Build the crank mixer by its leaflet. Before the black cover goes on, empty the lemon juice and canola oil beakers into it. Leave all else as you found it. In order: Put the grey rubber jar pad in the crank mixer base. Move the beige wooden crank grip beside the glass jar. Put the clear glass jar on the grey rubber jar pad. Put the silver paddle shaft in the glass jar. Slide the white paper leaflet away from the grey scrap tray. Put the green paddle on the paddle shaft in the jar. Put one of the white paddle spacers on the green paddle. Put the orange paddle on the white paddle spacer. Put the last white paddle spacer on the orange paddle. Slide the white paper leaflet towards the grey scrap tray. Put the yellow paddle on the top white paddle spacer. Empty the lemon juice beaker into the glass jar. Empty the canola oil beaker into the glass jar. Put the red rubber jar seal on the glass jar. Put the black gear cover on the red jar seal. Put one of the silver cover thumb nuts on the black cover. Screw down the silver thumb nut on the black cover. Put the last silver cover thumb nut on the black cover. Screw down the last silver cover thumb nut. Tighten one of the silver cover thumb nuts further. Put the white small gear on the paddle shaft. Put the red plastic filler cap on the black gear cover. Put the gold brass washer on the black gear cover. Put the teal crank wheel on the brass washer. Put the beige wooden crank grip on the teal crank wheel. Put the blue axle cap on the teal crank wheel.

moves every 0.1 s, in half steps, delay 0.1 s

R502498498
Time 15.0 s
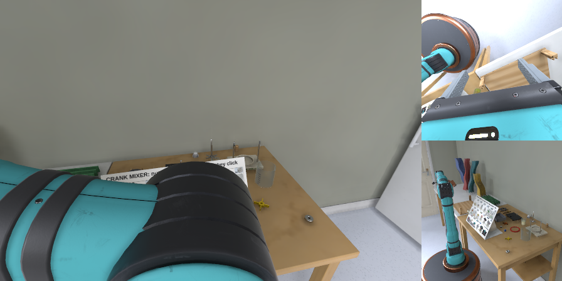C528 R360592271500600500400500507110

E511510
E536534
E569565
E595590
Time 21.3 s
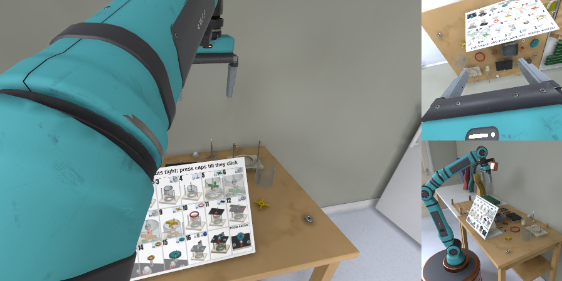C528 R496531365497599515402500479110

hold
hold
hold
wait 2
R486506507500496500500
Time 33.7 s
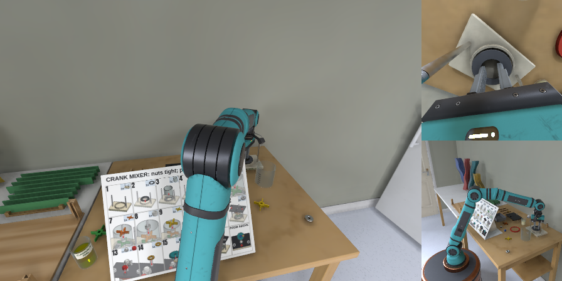C528 R544642463500600500444500417025

hold
R499502498
hold
hold
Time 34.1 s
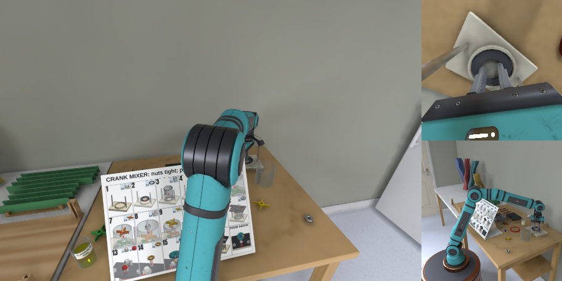C528 R544644463500600500444500417025

hold
R499496498500500500490
hold
hold
hold
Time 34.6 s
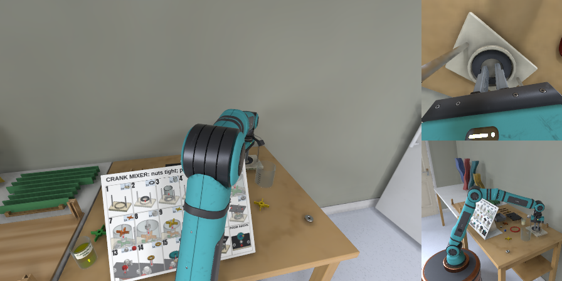C528 R544644463500600500444500417015

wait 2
R497474499
R497448499499496498500
R497420509497484495500
R496406522496466491523
R492414539493442485500
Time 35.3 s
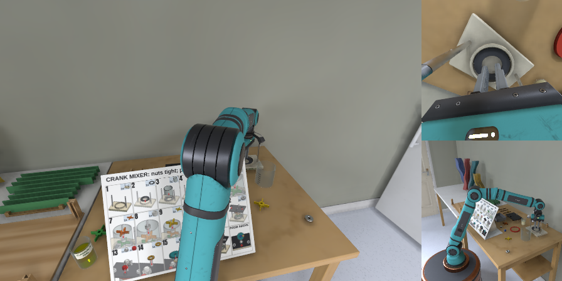C528 R544638463500600500445500416015

R491430552492424479500
R490450561493410477500
R489468568497406474500
R490480570499402471500
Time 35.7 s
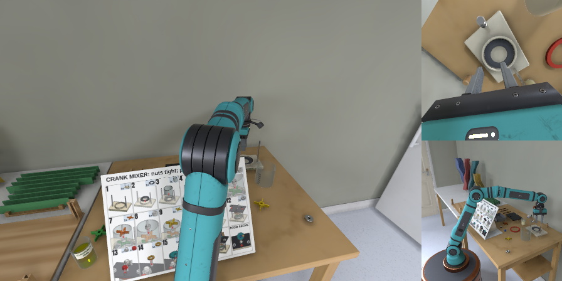C528 R543627470510600498477500403038

R489488573503402472500
R488496576507402472500
R487504577510402473500
R485514577514402475500
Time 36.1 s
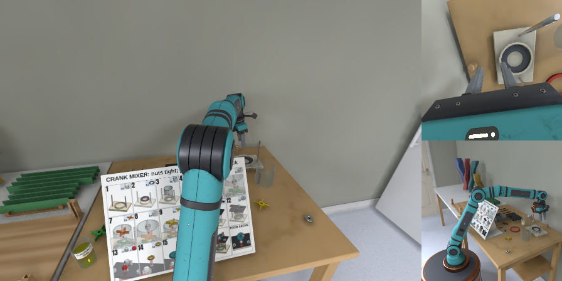C528 R542625481523597507529500404038

R484522574517406477500
R484532563516418482500
R485536550514436486500
R490528532510460493500
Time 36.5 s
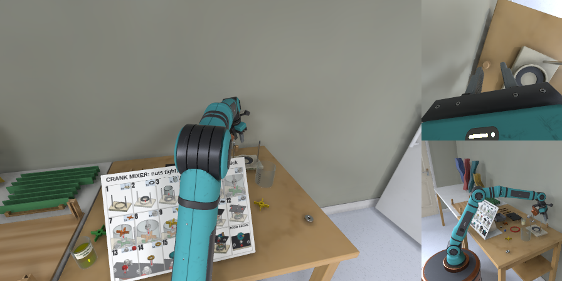C528 R540629494526592529575500433038

hold
hold
hold
hold
